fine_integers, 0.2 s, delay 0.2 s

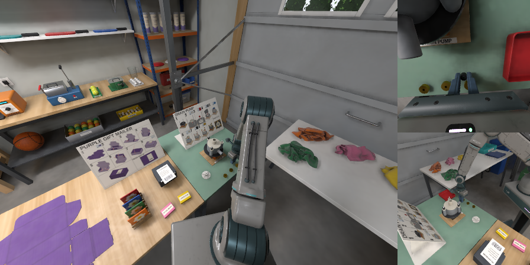R 505 -206 31, 1 1 -100, 47 -88 0, 15. Base. Camera 6 135 821, 72 -13 -68, -18 -98 0
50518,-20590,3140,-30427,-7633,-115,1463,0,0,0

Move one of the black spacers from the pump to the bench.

50361,-20584,1357,-30450,-7642,-149,0,-4,-1,2
